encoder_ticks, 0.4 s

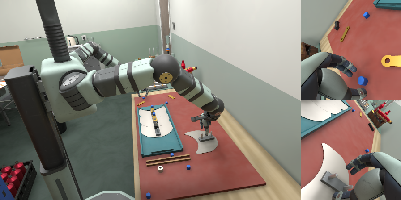R joints 109 32 10 73 -21 -33 -78, 569 -268 882, 0 0 -100, 45 89 0, 48, tips 12 9 105, 20 70 106, 5 70 106, -8 34 55. L joints 110 56 22 86 2 -5 -74, 534 385 841, 0 0 -100, -94 35 0, 35, tips 12 -16 105, 20 -63 105, 5 -63 106, -8 -34 55. Torso joints 768. Base. Camera 40 -874 1434, 36 83 -43, 89 -44 -10
3294,2407,2166,2876,1814,1674,1155,48,12,9,105,20,70,106,5,70,106,-8,34,55,3298,2683,2298,3031,2073,1991,1207,35,12,-16,105,20,-63,105,5,-63,106,-8,-34,55,768,0,0,2048

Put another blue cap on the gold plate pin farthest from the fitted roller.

3221,2373,2192,2760,1767,1563,1116,49,13,9,105,20,70,106,5,70,106,-8,34,55,3300,2685,2297,3033,2074,1992,1206,35,12,-15,105,20,-62,106,5,-63,106,-8,-34,55,769,0,0,2048
